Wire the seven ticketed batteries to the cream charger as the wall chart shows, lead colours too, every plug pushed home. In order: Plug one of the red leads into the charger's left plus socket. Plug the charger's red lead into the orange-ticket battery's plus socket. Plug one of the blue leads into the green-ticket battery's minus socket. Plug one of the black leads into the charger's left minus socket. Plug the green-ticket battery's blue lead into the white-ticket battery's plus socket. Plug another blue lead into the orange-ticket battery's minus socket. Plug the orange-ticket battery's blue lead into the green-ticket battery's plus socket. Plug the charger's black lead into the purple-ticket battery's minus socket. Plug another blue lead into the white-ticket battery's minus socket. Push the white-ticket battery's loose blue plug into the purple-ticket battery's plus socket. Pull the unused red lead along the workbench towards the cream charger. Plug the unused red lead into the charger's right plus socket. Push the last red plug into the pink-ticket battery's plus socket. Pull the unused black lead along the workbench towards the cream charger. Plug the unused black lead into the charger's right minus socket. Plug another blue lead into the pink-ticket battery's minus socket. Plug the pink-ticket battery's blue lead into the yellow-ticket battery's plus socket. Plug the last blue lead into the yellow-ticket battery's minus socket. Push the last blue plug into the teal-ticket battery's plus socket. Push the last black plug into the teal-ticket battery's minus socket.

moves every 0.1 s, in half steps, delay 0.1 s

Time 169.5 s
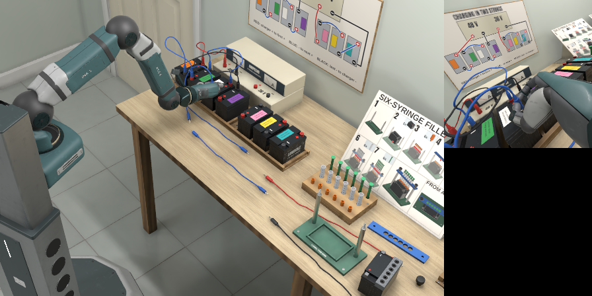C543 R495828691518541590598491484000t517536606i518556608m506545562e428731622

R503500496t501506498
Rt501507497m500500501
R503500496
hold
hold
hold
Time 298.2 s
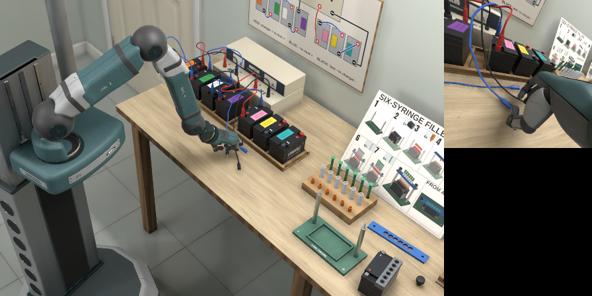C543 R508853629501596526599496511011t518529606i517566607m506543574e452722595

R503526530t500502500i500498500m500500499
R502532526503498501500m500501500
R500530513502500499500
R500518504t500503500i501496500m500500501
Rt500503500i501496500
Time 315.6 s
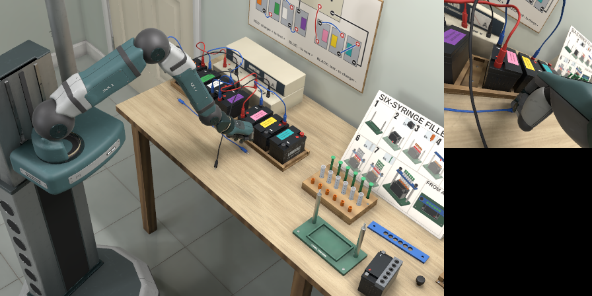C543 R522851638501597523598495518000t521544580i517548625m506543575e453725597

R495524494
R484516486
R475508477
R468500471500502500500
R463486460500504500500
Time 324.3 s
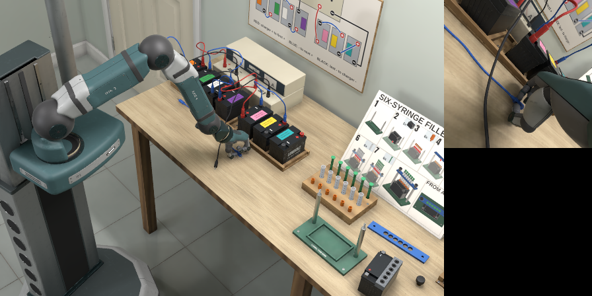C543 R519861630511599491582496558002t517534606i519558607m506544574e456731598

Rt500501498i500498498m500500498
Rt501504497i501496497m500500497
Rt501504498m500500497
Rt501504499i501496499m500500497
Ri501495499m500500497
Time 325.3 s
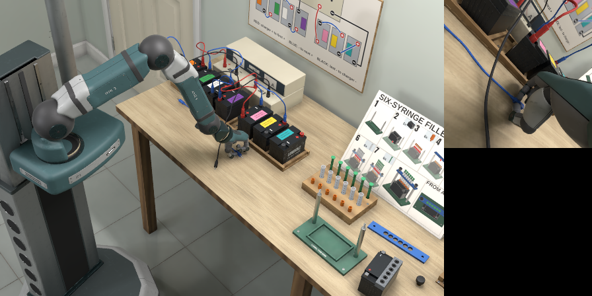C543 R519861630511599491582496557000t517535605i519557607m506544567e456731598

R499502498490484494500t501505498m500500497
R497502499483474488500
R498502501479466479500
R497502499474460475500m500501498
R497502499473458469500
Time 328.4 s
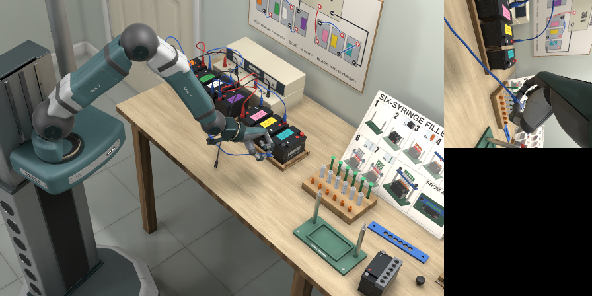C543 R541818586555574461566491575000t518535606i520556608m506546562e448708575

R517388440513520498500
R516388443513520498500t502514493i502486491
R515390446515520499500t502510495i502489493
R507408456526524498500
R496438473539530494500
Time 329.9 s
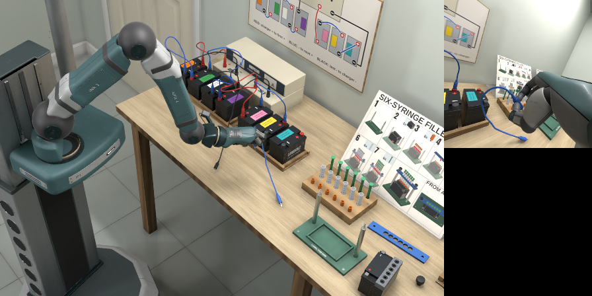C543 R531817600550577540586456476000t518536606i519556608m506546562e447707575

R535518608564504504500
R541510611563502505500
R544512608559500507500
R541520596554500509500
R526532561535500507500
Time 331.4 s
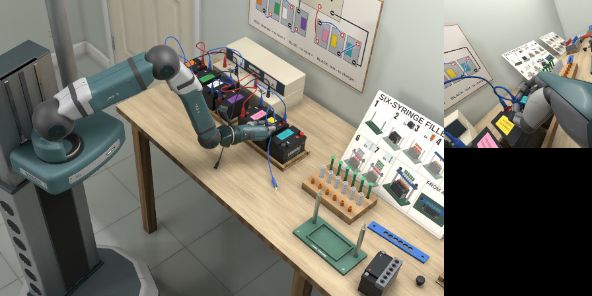C543 R543828636549529582587490451001t518535607i520556608m506545562e460736594

R501508497513502494500
R499506498
R499506498
R500506500
R500506500
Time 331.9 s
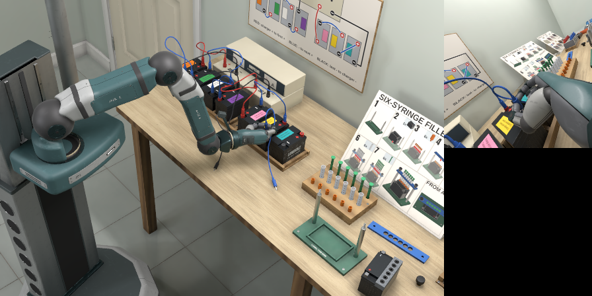C543 R543830636551521583586491450001t518535607i520556608m506545562e462742594

R500506500
R500506500t501509496i501491494
Rt501511495i501490493
Rt501512494i502488492
Rt501514493i502487491
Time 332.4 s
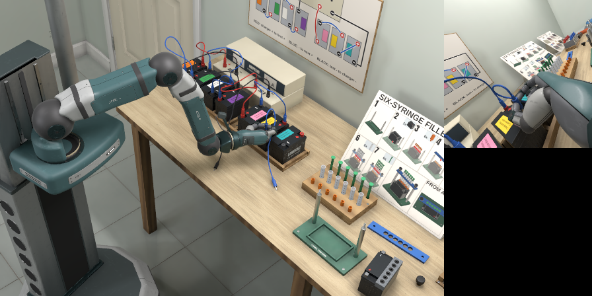C543 R543831636551521583586491450001t518535606i519556607m506545562e462743594

Ri503486491
Rt502517491i504484489
R499506498497500499500
R499510498496500497500t501515492i503485490
R499512498496500496500t501516491i504484488
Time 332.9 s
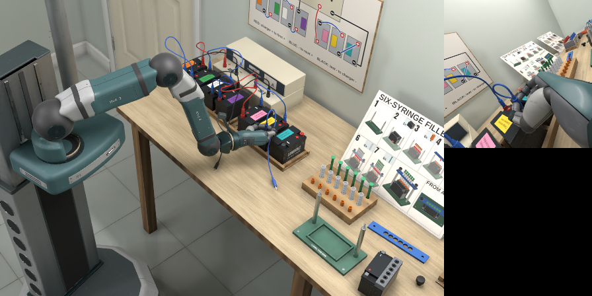C543 R543831636551522583586490450000t519535606i519556608m506545562e462743594

R499516498496500496500
R500518500496500493500
R497522499496500493500
R497526499496500497500
R496528500497500499500t499516490i503484490
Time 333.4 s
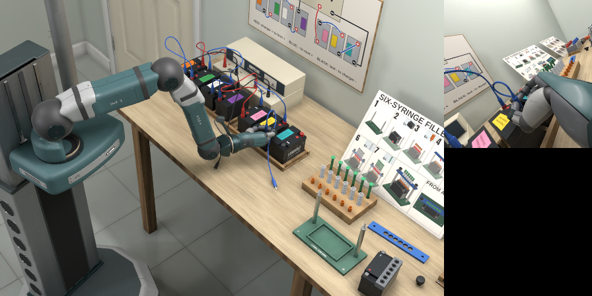C543 R544833636552521583585483451000t521536606i519556607m506545562e463747594

R495526498
R496520497
hold
hold
hold
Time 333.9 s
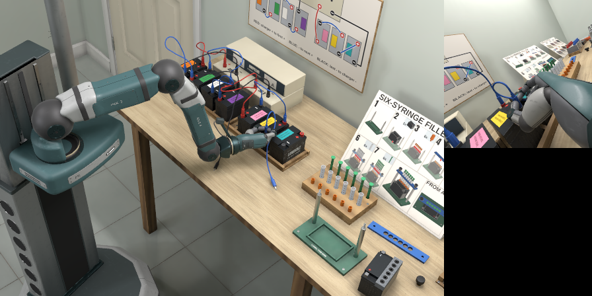C543 R543834636552521583585481451000t522536606i520556608m506545562e463749595

R499508498t498514492i502485491m500500501
R499498498500500500500t497506497i500494496m500499506
R499498498t496496500i499505499
Rt496492501i498509500m500499510
Rt497491502i499510500m500500508
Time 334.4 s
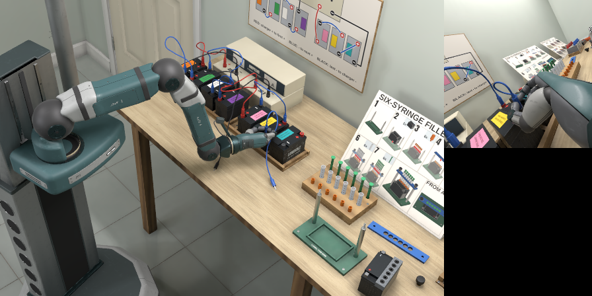C543 R543834636552521582585481451002t519534606i518559607m506544567e463748594

R498498496t498494501m500500507
R488492481499502498500t500498500i500502500m500501505
R476484461497504499500
R470482439484508503500t500501499i500499500m500500499
R475488427466508508500
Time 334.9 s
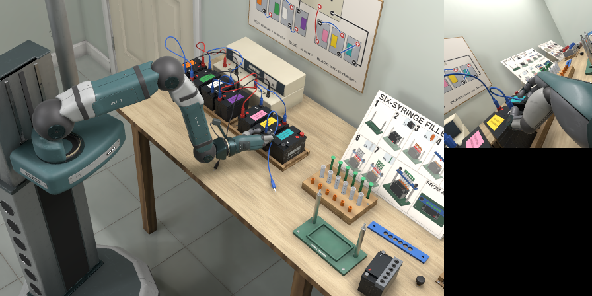C543 R540832629555524580584480449013t517528607i518566608m506544577e463745593

R492496435451504509500
R508504449442500513500
R515510454439496517500
R518512455439492517500
R520512454440488518500
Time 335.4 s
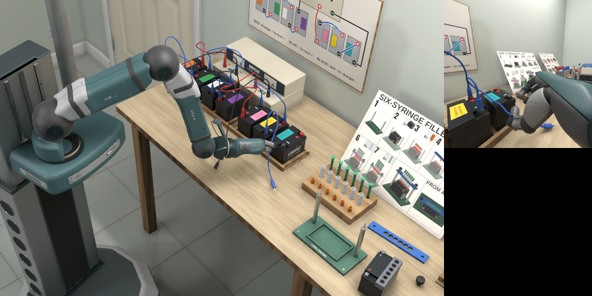C543 R540834613550564558586466462012t517528606i518566608m506543574e460730584

R520512454441484520500
R518512455442480522500
R520514454444476523500
R520518454446474522500
R519522457449470523500
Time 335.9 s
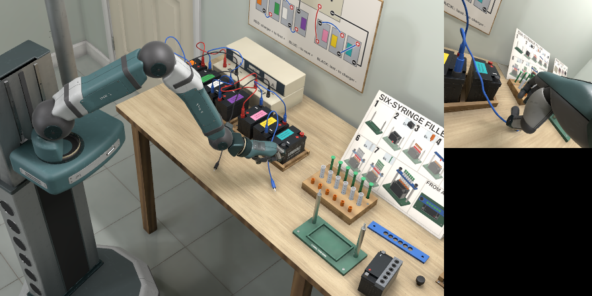C543 R545839599528594520596472498011t517528606i518566608m506543574e458723578

R516528461453470523500
R514534469461470521500
R509540482472476516500
R504540494483484511500
R501524497492492506500
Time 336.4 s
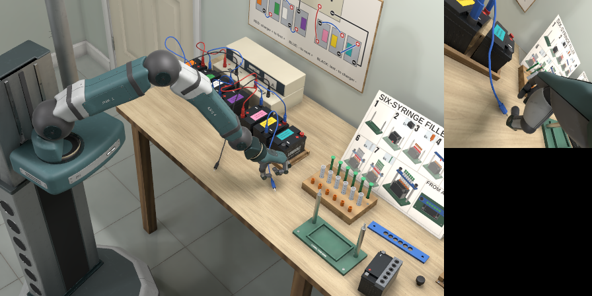C543 R548849591510599490595494530011t517528606i518566608m506543574e461729576

hold
hold
hold
R496520504503502501500
R493540508505506502500
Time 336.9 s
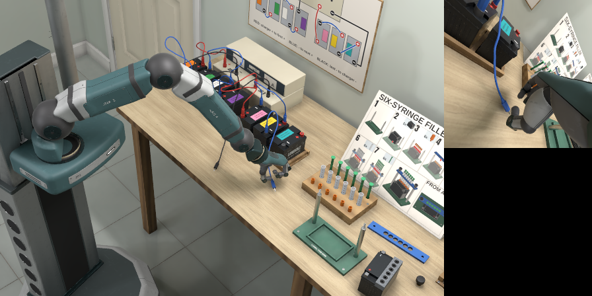C543 R548851591508599488595496532011t517528606i518566608m506543574e462731576

R496542506504506500500
R499532503
R500518500
R497506499500500500500
hold
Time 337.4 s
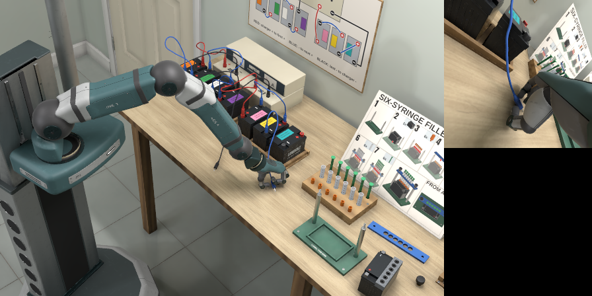C543 R547860592507599490596496529011t517528606i518566608m506543574e465738577

R500498500t500504500i500495500
hold
hold
Rt501502500i501495500
R500500500i501495500
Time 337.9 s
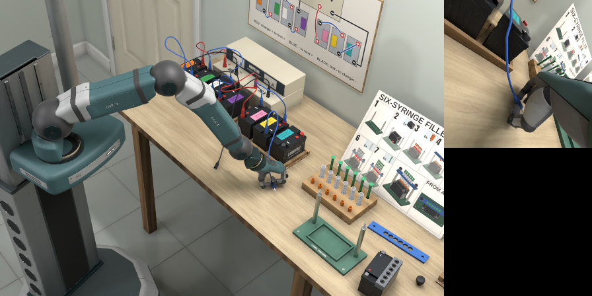C543 R547860592507599490596496529006t517532606i518561608m506543574e465737577

Rt500502500
Rt500503500i500495500
Rt500501499i500497499
Rt501508496i502492495m500500497
Rt502514491i503487490
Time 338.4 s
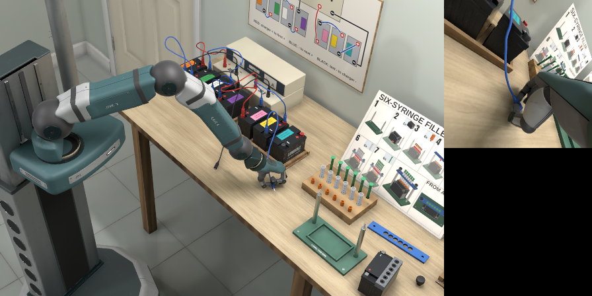C543 R547860592507599490596496529002t518533606i518557608m506543574e465738577

Rt502516491i503486490m500500497
Rt502516492i502484491m500500497
Rm500500497
Rm500500497
Ri503484490m500500497
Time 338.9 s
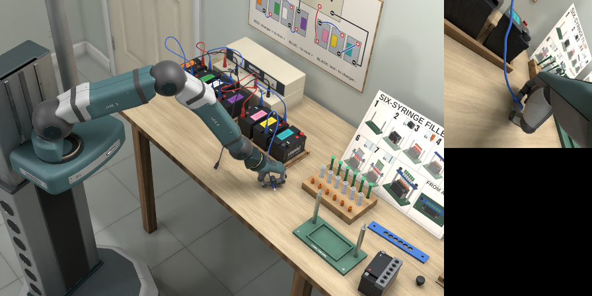C543 R547860592507599490596496529000t518535605i519555608m506543569e465738577

hold
Rm500500497
hold
Rm500500497
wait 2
Ri504484489m500501499
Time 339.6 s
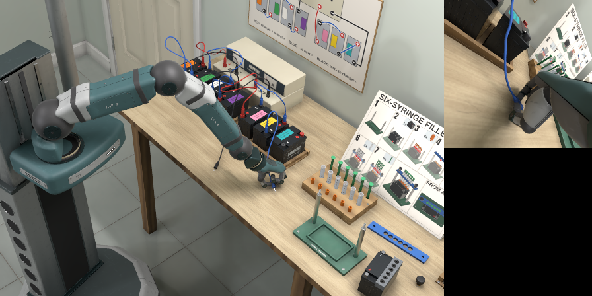C543 R547860592507599490596496529000t517535605i519555608m507543564e465738577

R500496500502502499500
R499474498505506497500
R500446500512512492500
R511418508525524488500
R522402518537534484500
R531398527545536482500
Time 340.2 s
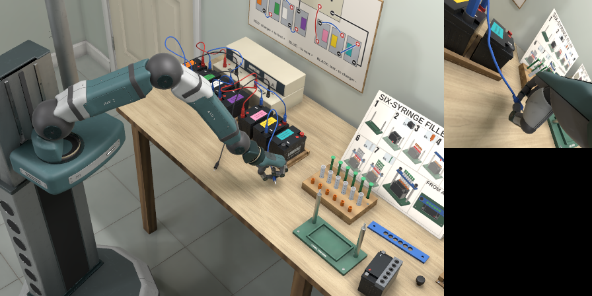C543 R548849593512599500598488518000t517535605i519555608m506544563e462730576

R538398532548536481500
R540398536549532482500
R542398540551530481500
R544402543554528482500
R544410545556524483500
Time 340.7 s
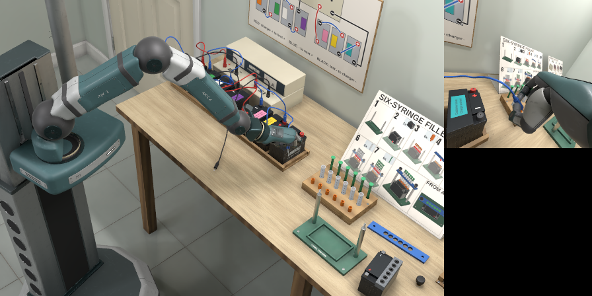C543 R559820603534587537594474477000t517535605i519555608m506544563e455719577

R541422551559520484500
R536440556561518483500
R528480566562512485500
R520520577558506487500
R514562573549502491500
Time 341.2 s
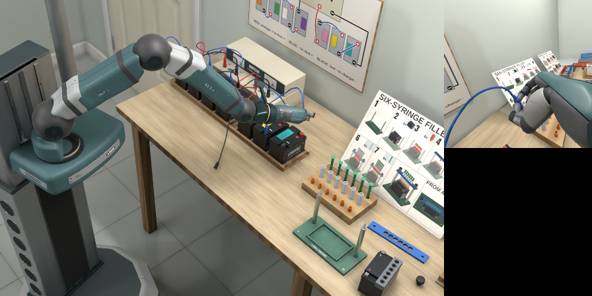C543 R570801620553550569584484447000t517535605i519555608m506544563e456721582

R509590563537500493500
R508592539521498497500
R511580517508500498500
R510564506
R507550501
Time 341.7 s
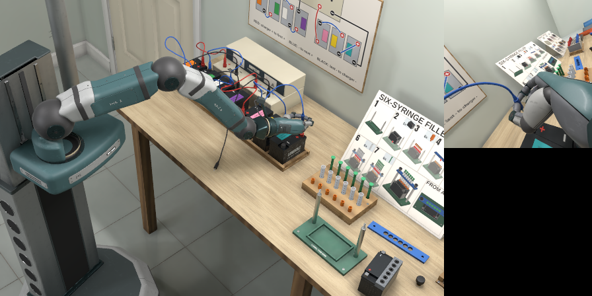C543 R574820635554526580583496444000t517535605i519555608m506544563e464745590

R504528500
hold
hold
hold
R499502498496500504500
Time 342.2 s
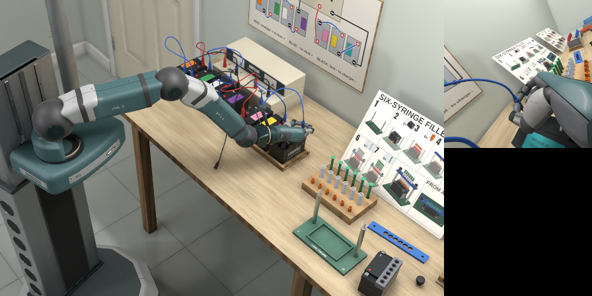C543 R575827635554526580583496445000t517535605i519555608m506544563e465752590

R499506498490500512500
R499506498488498512500
R499506498489498510500
R499504498495500507500
R499504498497500504500
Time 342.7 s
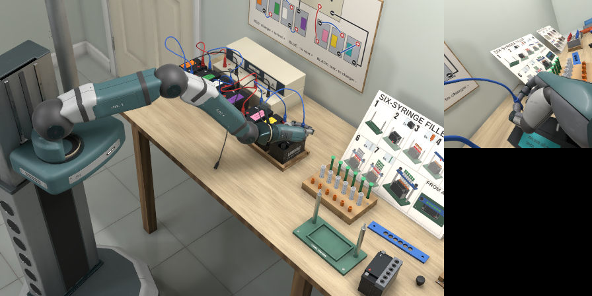C543 R575829635551536578584498446000t517535605i519555608m506544563e465750590

R499506498
R500506500
R500506500
R498508501
hold
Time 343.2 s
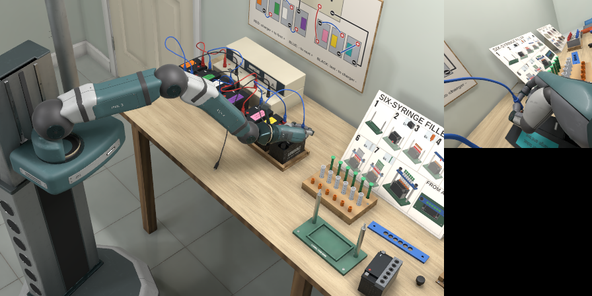C543 R574830634551538577584499446000t518535605i519555608m506544563e465750590

R499504498
hold
hold
R497504499495498494500
R497508499489496487500
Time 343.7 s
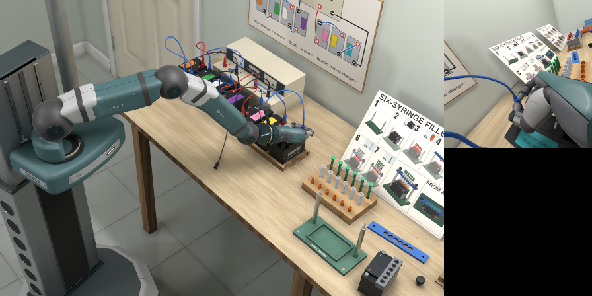C543 R574831635551538577584499446000t518535605i519555608m506544563e465751590

R497514499489496487500
R497516499493498490500
R497518499496498491500
R497522499495498494500
R497528499496498496500
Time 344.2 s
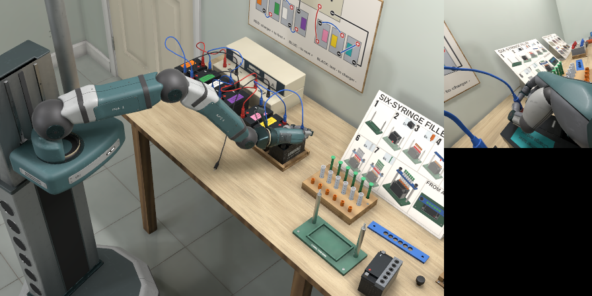C543 R574832635553538576585485449000t519535605i519555608m506544563e466754590

R497532499
hold
R495522498
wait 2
R497510499500500500500t500508496i502491495
R499500498t500499500i500499500
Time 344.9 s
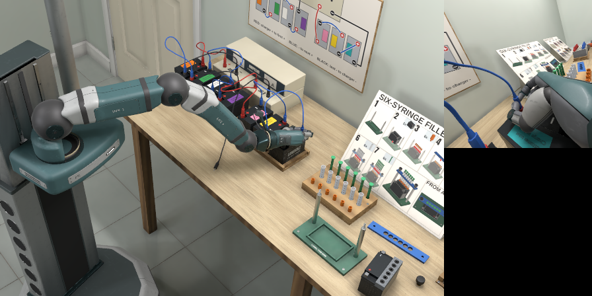C543 R574834635553538576584482449000t521536605i519556608m506544563e466757590

R499498498t500498500i500502500
Rt500496502i499504500
Rt499494499i499509499m500499503
R498498496t497492500i498509499m500500506
R486486480500502500500t497497500i499506500m500499508
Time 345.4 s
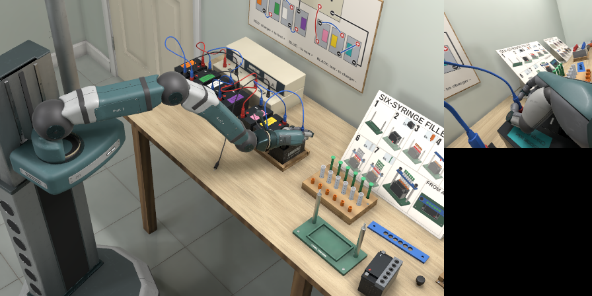C543 R574834634553538576584482449006t521531606i518561608m506544563e466757590

R467476460500504500500i500501500m500500506
R441476449495504503500m500500505
R416484448488502508500m500500503
R396502460480498514500
R387520473476494519500m500500501
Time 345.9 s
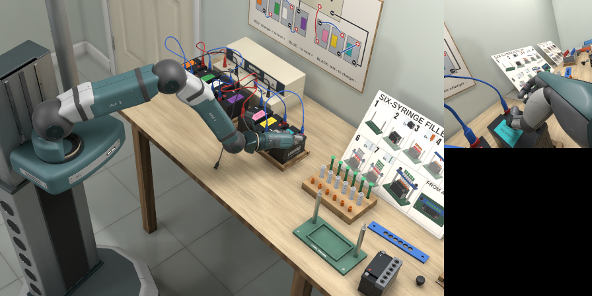C543 R562830624554543572583482448011t518528606i517566608m506543573e464741586

R383528480475492521500
R384528482473490522500m500500501
R382528482472488520500
R382530482474486520500
R382530482475486521500
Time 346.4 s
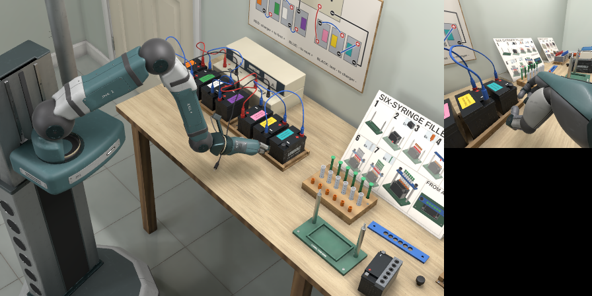C543 R530837615540567562590486458011t518528606i518566608m506543574e457724585

R385532483475486521500
R395540485477484520500
R411548486480486519500
R445552493488490512500
R479548499495496507500
